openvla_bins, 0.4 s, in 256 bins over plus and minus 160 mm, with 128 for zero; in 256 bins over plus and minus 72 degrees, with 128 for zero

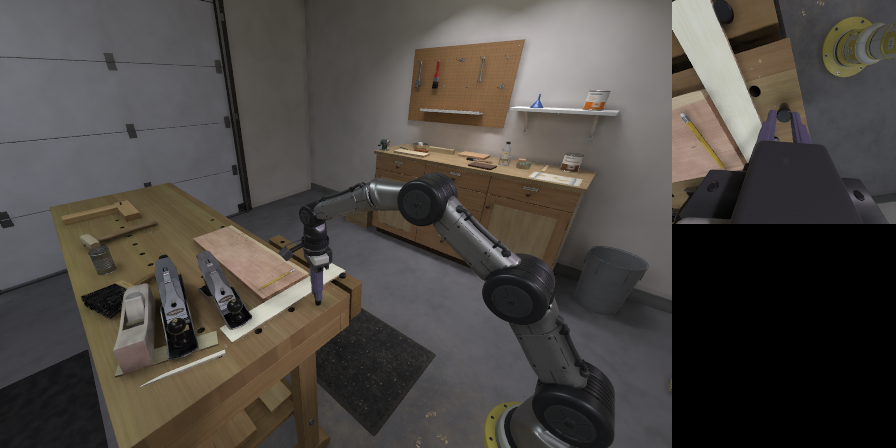R -53 190 786, -1 90 44, 43 40 -81, 21. Camera 558, 0 -90 -44

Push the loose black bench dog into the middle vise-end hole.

113 123 120 128 74 101 1
